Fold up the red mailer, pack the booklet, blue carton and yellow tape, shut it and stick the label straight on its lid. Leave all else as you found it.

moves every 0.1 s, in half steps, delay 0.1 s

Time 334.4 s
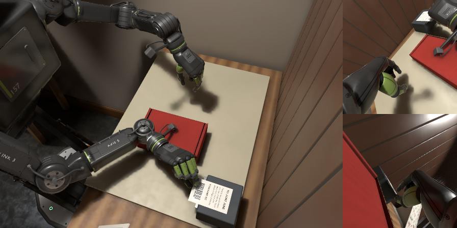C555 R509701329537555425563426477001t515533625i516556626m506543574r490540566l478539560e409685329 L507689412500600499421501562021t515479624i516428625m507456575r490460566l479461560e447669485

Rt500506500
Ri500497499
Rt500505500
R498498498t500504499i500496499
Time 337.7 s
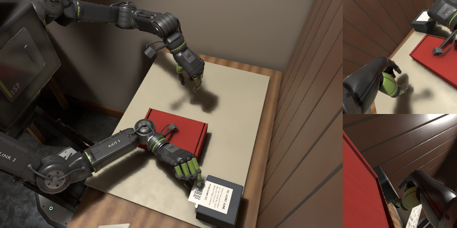C555 R510701329538555425563426478014t515526624i515567625m506543574r490540566l478540559e410684328 L507689413500600499421501562021t515479624i516428625m507456575r490460566l479461560e447669485

R504498496e510488498
R504498496e510488498
R504498496e510488498
R502500498e508492500
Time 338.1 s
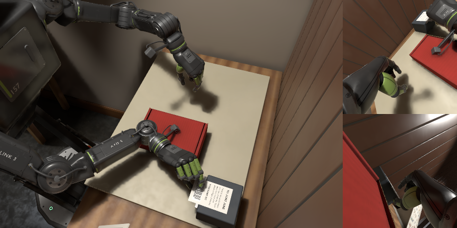C555 R511701328538555425563426478014t515526624i515567625m506543574r490540566l479539559e412682327 L507689412500600499421501562021t515479624i516428625m507456575r490460566l479461560e447669485

hold
R498496500
hold
hold
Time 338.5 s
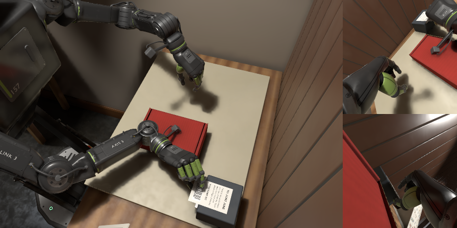C555 R512702328538555425563426478014t515526624i515567625m506543574r490540566l479539559e413681327 L507689412500600499421501562021t515479624i516428625m507456575r490460566l479461560e447669485

Rt500504500i500495500
hold
Ri500495500
Rt500503500i501495500
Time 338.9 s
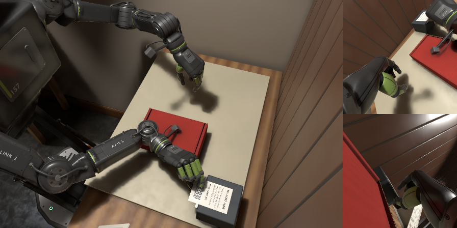C555 R512701328538555425563426478009t515529624i515563625m506543574r490540566l479539559e413681327 L507689412500600499421501562021t515479624i516428625m507456575r490460566l479461560e447669485

Rt500503500i501495500
Rt500503500i501495500
Rt500503500i500495500
Rt500503500i500495500
